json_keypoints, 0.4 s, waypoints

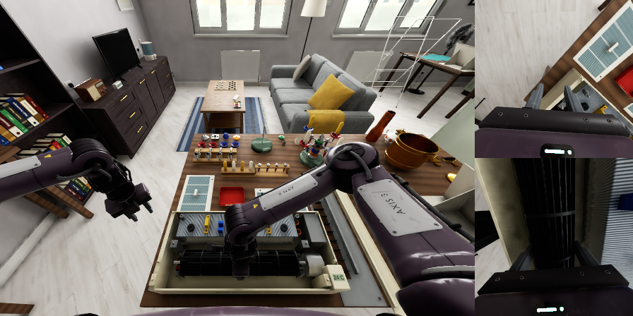R 273 -8 90, 0 0 -100, 100 0 0, 79. L 397 340 213, 0 0 -100, 59 -80 0, 42. Base. Head 0 45. Camera 137 2 757, 70 0 -71, 0 -100 0
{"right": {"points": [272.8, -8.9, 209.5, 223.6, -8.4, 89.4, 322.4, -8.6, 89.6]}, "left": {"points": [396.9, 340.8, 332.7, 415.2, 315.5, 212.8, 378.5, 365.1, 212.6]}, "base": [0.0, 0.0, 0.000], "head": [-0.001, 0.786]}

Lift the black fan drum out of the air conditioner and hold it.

{"right": {"points": [276.6, -20.5, 301.4, 230.5, -20.4, 181.2, 323.4, -20.4, 181.5]}, "left": {"points": [396.7, 340.0, 332.6, 398.7, 309.6, 212.6, 394.3, 371.1, 212.7]}, "base": [0.0, 0.1, 0.000]}
